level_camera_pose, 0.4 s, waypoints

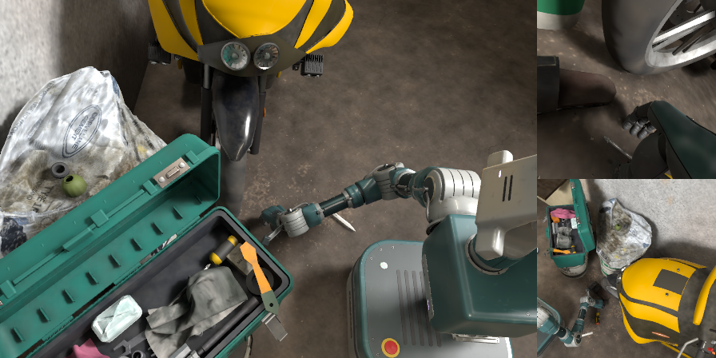R 11 1320 560, 4 100 -4, -62 6 78, 50, tips 15 15 124, 21 79 125, 4 79 125, -12 79 122, -28 81 110. Camera 1361, 0 86 50, 100 0 0
R503830390504600496438506578050t500500500i500500500m500500500r500500500l500500500

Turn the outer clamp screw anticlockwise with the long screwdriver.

R504821393490600502411491545050r500499500l500499500
